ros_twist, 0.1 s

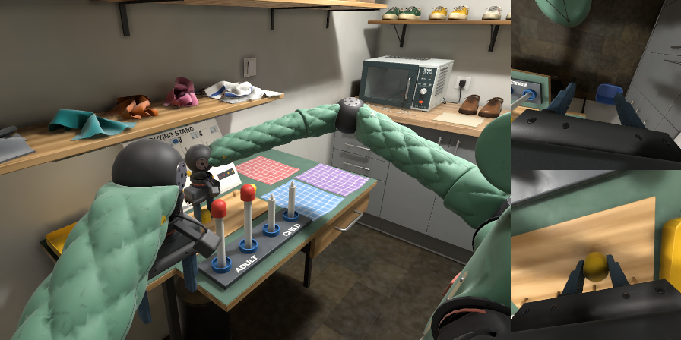R 852 42 57, 0 0 -100, 0 100 0, 39. L 461 418 263, 0 0 -100, 0 100 0, 71. Base. Camera 114 603 645, 61 -67 -42, -74 -67 0

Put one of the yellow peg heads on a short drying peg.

right_twist: {linear: {x: -0.038, y: -0.077, z: 0.106}, angular: {x: 0.00, y: 0.00, z: 0.00}}
right_gripper: {position: 0.000}
left_twist: {linear: {x: 0.000, y: 0.000, z: 0.000}, angular: {x: 0.00, y: 0.00, z: 0.00}}
left_gripper: {position: 0.071}
cmd_vel: {linear: {x: 0.000, y: 0.000}, angular: {z: 0.00}}
